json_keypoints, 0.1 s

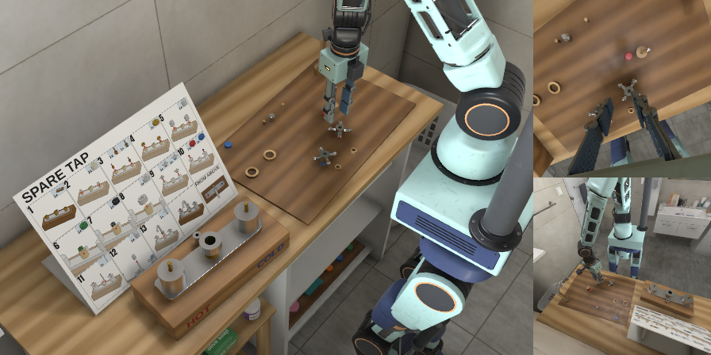R 381 -93 106, 0 1 -100, -26 -97 -1, 38. Base. Camera -144 858 1126, 40 -51 -76, -79 -61 -1
{"arm": {"points": [380.8, -94.5, 226.3, 388.8, -65.1, 106.7, 373.7, -121.0, 105.9]}, "base": [0.0, 0.0, 0.000]}

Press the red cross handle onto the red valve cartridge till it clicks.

{"arm": {"points": [377.8, -109.6, 209.3, 386.0, -81.1, 89.5, 370.9, -137.1, 89.1]}, "base": [-0.1, 0.2, 0.000]}
